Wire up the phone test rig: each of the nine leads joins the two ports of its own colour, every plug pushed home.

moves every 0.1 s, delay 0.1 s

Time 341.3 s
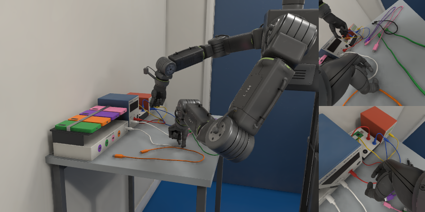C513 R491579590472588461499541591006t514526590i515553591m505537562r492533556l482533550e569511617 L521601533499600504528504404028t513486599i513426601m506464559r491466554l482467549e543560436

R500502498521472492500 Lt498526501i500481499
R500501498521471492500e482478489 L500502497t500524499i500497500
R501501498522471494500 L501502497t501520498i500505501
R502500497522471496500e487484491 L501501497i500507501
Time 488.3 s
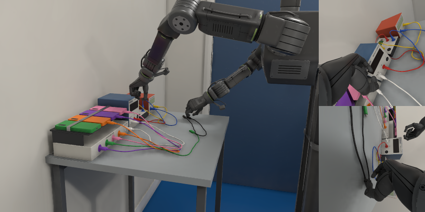C513 R540600626468579553412497452006t515526590i515553592m506536562r491534555l482533550e630529649 L479568576500600500568500427007t515474590i515447592m505463562r492466555l482467550e519481501

R501512499
hold
hold
Rt500500501
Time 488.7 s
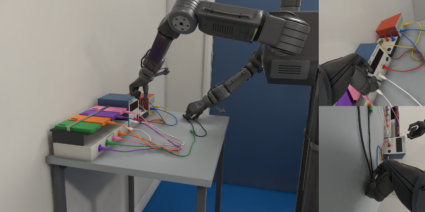C513 R540602626469579553412497453006t514526590i515553592m506536562r491534555l482533550e630531648 L479568576500600500568500427007t515474590i515447592m505463562r492466555l482467550e519481501

Rt500502501i500497500
Rt501504501i501495500
hold
Rt501503500i501495500
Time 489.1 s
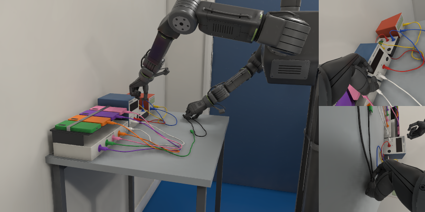C513 R540602626468579553412497453002t514529591i515550592m506536562r491534555l482533550e630531648 L479568576500600500568500427007t515474590i515447592m505463562r492466555l482467550e519481501

Rt501503500i501495500
Ri500495500
Rt500503500i500495500
Rt500503500i500495500
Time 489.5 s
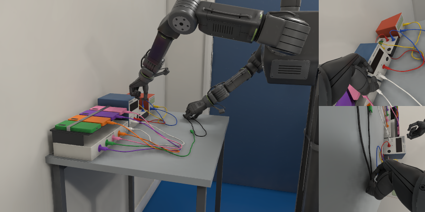C513 R540602626468579553412497453000t514531591i515547592m506536562r491534555l482533550e629531648 L479568576500600500568500427007t515474590i515447592m505463562r492466555l482467550e519481501

Rt500500499i500498499
Rt501503498i501495498m500500498r500500499l501500499
Rt501504497i501494497m500500497r500500497l501500498
hold
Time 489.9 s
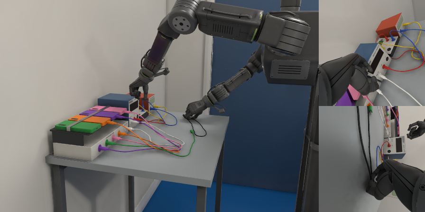C513 R540602626468579553412497453000t514531590i515547592m506537561r492534554l482533549e629531648 L479568576500600500568500427007t515474590i515447592m505463562r492466555l482467550e519481501

Rm500500497l500500498
Rm500500497r500500498l500500498
Rr500500498
Rm500500497r500500498l500500498
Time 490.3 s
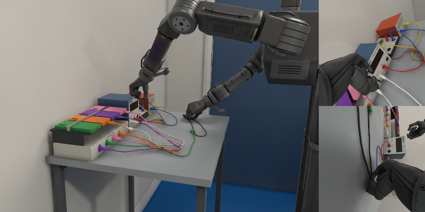C513 R540602626468579553412497453000t515532590i516546591m506537556r492534551l482533546e629531648 L479568576500600500568500427007t515474590i515447592m505463562r492466555l482467550e519481501

hold
Rm500500498r500501498l500501498
hold
R501499500
R501496500
R499488500499501500500
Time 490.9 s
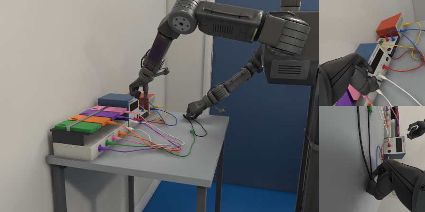C513 R540602626469579553412497453000t515531590i516546592m506537555r492535549l482534544e630531648 L479568576500600500568500427007t515474590i515447592m505463562r492466555l482467550e519481501

R495478499496504499500i501496498m500501499r500501499 L501499499
R488471498490510498500t500502500i500497499m500501500r500501500
R479469497483517496500m500500501r500500501l500500501
R472469497478522495500t500502499m500500502
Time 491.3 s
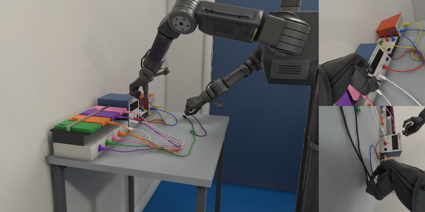C513 R535593626477586546406494465000t514531591i516546592m506537555r492535549l482534544e627528650 L479568576500600500568500427007t515474590i515447592m505463562r492466555l482467550e519481501

R468470497476524494500
R468472498474525495500
R467473496474526496500
R467477495473526497500
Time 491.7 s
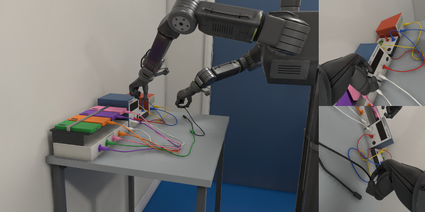C513 R526586625492596525401493492000t514531590i516546592m506537556r492535550l482534545e619530649 L479568576500600500568500427007t515474590i515447592m505463562r492466555l482467550e519481501

R467482494473526499500
R466488492474525502500
R466493491474526504500
R466496490475526507500e478519485
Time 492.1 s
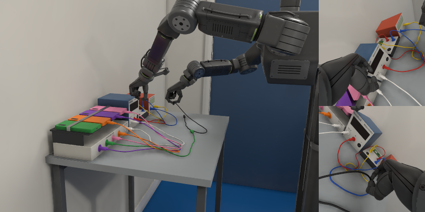C513 R514581622495600496403496524000t514531590i516546592m506537556r492535550l482534545e610535645 L479568576500600500568500427007t515474590i515447592m505463562r492466555l482467550e520481501

R465496491476526510500t501504499i501497498m500500501r500500501l501499501
R464496494477526513500i501496498
R464495497478526515500t501505498m499500500r500500499
R464494499479526517500i501495497m500500499l500501499
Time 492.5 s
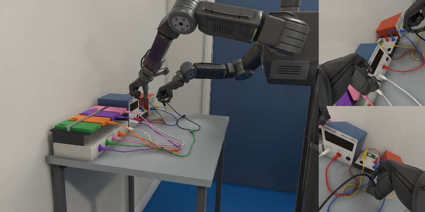C513 R501580619477594473415495553000t515531591i516546592m506537557r492535550l482533546e604542640 L479568576500600500568500427007t515474590i515447592m505463562r492466555l482467550e520481501

R464493500480526518500m500500498
R464493500480526519500r500501499
R464493500481526519500l500500499
R467496500483524518500
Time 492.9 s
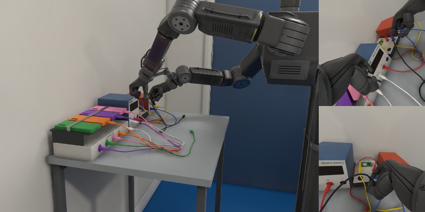C513 R488577619450578463436496577000t515531590i516545592m506537555r492536549l482534545e600551630 L479568576500600500568500427007t515474590i515447592m505463562r492466555l482467550e520481501

R471499500485521516500
R478505500489516512500
R486509499493511508500
R493511499497507505500
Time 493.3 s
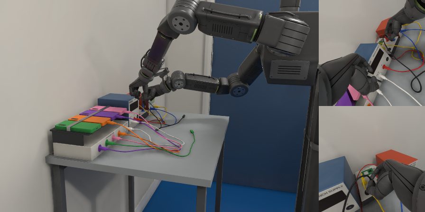C513 R479578619432564464453500588000t515531590i516545592m506537555r492536549l482534544e595558619 L479568576500600500568500427007t515474590i515447592m505463562r492466555l482467550e520481501

R498510499i500496498
R500507499t500503499i500497499
Rm500500501r500499501l500500501
Ri501497498m500500502
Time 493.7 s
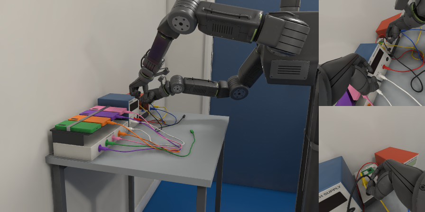C513 R478581619429562466456500590000t514531591i516546592m506537555r492535549l482534544e595560616 L479568576500600500568500427007t515474590i515447592m505463562r492466555l482467550e520481501

R501499499500500500500l501500502
hold
hold
hold
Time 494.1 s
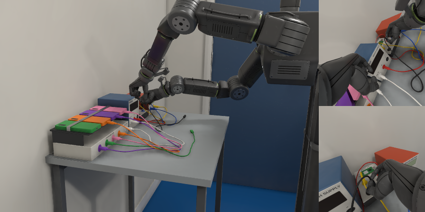C513 R478581619429562466456500590000t514531591i516546592m506537557r492535550l482534546e595560616 L479568576500600500568500427007t515474590i515447592m505463562r492466555l482467550e520481501

hold
hold
hold
hold
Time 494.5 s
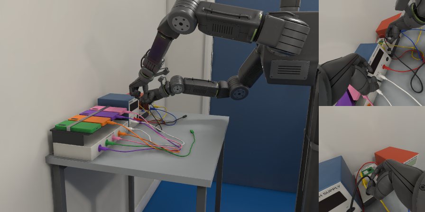C513 R478581619429562466456500590000t514531591i516546592m506537557r492535550l482534546e595560616 L479568576500600500568500427007t515474590i515447592m505463562r492466555l482467550e520481501

R500500498499500501500
R498500498497500502500
R496501497495500504500
R494502496493500506500
R493503495491500507500
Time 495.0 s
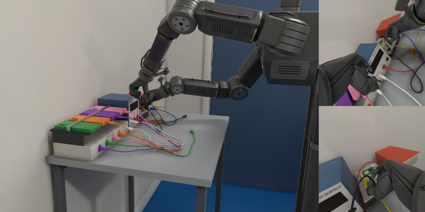C513 R476581619427557463456503590000t514531591i516546592m506537557r492535550l482534546e594560615 L479568576500600500568500427007t515474590i515447592m505463562r492466555l482467550e520481501

R493504494490500508500
R493503494491500507500
R495502495493500506500
R497501497
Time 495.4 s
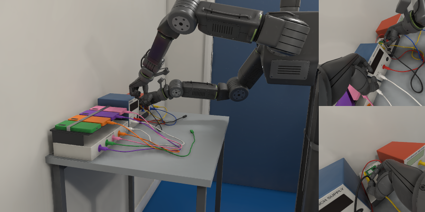C513 R474582617423547457456508589000t514531591i516546592m506537557r492535550l482534546e593561612 L479568576500600500568500427007t515474590i515447592m505463562r492466555l482467550e520481501

hold
hold
hold
hold
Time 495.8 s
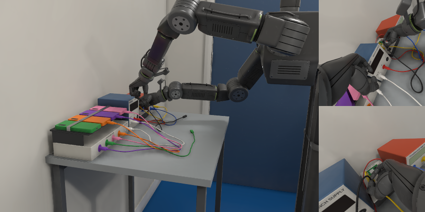C513 R473583617422545456456509589000t514531591i516546592m506537557r492535550l482534546e593561612 L479568576500600500568500427007t515474590i515447592m505463562r492466555l482467550e520481501

hold
R501500499
R502502499
R502503499
R501503499
R501503499500500499500e497497502
R501503499502500498500e497497502
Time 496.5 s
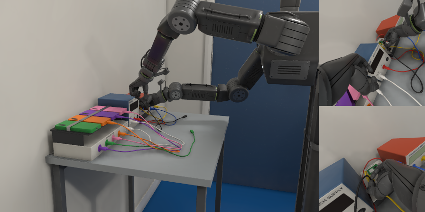C513 R473584617422545456455509589000t514531591i516546592m506537557r492535550l482534546e593561612 L479568576500600500568500427007t515474590i515447592m505463562r492466555l482467550e520481501

R501503499504500497500e496497502
R501502499506500496500
R501502499507500495500
R501503499507500494500
